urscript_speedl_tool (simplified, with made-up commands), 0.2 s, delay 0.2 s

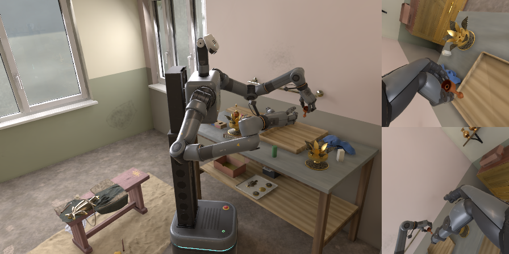R 367 477 1192, 37 6 93, 93 2 -37, 96, tips 17 -10 123, 28 100 125, 6 105 125, -18 104 121. L 674 669 1674, 20 87 44, -47 -31 83, 31, tips 18 -21 123, 26 -70 124, 6 -69 124, -14 -43 56. Base. Camera 933, -3 41 91, 100 7 0

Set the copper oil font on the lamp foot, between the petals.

right: speedl(in_tool([0.000, 0.000, 0.000, 0.00, 0.00, 0.00]), a=5)
right: rq_move(0)
right: set_thumb([0.000, 0.000, 0.000])
right: set_index([0.000, 0.000, 0.000])
right: set_middle([0.000, 0.000, 0.000])
right: set_ring([0.000, 0.000, 0.000])
left: speedl(in_tool([0.179, -0.262, -0.096, 0.66, 0.61, -0.41]), a=5)
left: rq_move(211)
left: set_thumb([0.000, 0.000, 0.000])
left: set_index([0.000, 0.000, 0.000])
left: set_middle([0.000, 0.000, 0.000])
left: set_ring([0.000, 0.000, 0.000])
set_base([0.000, 0.000, 0.00])
